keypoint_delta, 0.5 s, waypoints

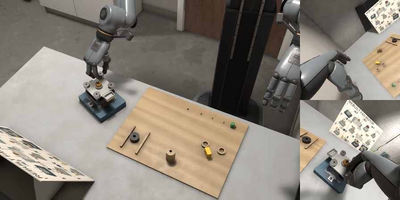R -215 911 890, 0 100 0, -67 0 -74, 16, tips 17 30 123, 25 60 124, 6 63 125, -14 43 57. L 333 722 626, 0 100 0, 56 0 83, 96, tips 17 13 122, 29 -106 123, 6 -107 125, -18 -107 121. Base. Camera 1038, -3 77 64, 100 3 0

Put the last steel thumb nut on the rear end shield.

R500507500489500488509500511t501512498i500499500m500492497r500500500 L500500500500500500500500500 B500500500
